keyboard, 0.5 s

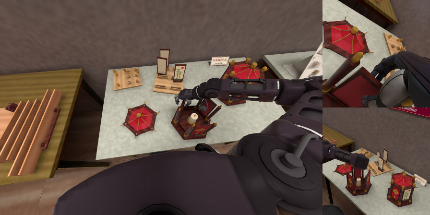R 115 515 298, 1 100 2, -91 0 42, 35, tips 13 16 105, 20 63 106, 6 63 105, -8 34 55, -18 33 50. Base. Camera 693, 0 88 47, 100 0 0

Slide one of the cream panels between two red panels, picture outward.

> r54 e4 ring 0 0 1
